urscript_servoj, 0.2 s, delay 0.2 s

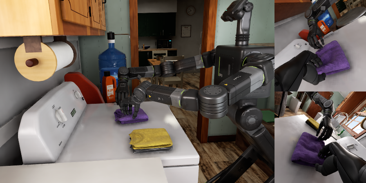R joints 74 19 -61 36 111 -78 -80, 613 -115 951, 1 23 -97, 5 97 23, 26, tips 15 28 124, 21 69 125, 4 69 125, -12 70 121, -28 72 109. L joints 72 31 -76 78 93 -43 -26, 578 39 951, 11 -20 -97, -45 86 -23, 29, tips 15 -26 124, 21 -69 125, 4 -70 125, -12 -70 122, -27 -72 109. Torso joints 330. Base. Camera 593 1048 1353, -4 -96 -26, -100 5 -2
servoj([1.2938, 0.3328, -1.0711, 0.6330, 1.9445, -1.3597, -1.3922]) # right
rq_move(186) # right
set_thumb([0.015, 0.028, 0.124]) # right
set_index([0.021, 0.069, 0.125]) # right
set_middle([0.004, 0.069, 0.125]) # right
set_ring([-0.012, 0.070, 0.121]) # right
set_little([-0.028, 0.072, 0.109]) # right
servoj([1.2628, 0.5418, -1.3302, 1.3590, 1.6260, -0.7502, -0.4539]) # left
rq_move(178) # left
set_thumb([0.015, -0.026, 0.124]) # left
set_index([0.021, -0.069, 0.125]) # left
set_middle([0.004, -0.070, 0.125]) # left
set_ring([-0.012, -0.070, 0.122]) # left
set_little([-0.027, -0.072, 0.109]) # left
set_torso([0.330])
set_base([0.000, 0.000, 0.0000])

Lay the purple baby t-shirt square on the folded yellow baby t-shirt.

servoj([1.2588, 0.3059, -1.0426, 0.5556, 1.9585, -1.3576, -1.4765]) # right
rq_move(175) # right
set_thumb([0.015, 0.025, 0.124]) # right
set_index([0.021, 0.070, 0.126]) # right
set_ring([-0.012, 0.069, 0.121]) # right
set_little([-0.027, 0.072, 0.109]) # right
servoj([1.1964, 0.5360, -1.3065, 1.3307, 1.6452, -0.6961, -0.5327]) # left
rq_move(176) # left
set_thumb([0.015, -0.025, 0.124]) # left
set_index([0.021, -0.070, 0.125]) # left
set_middle([0.004, -0.069, 0.125]) # left
set_base([0.000, 0.000, -0.0002])
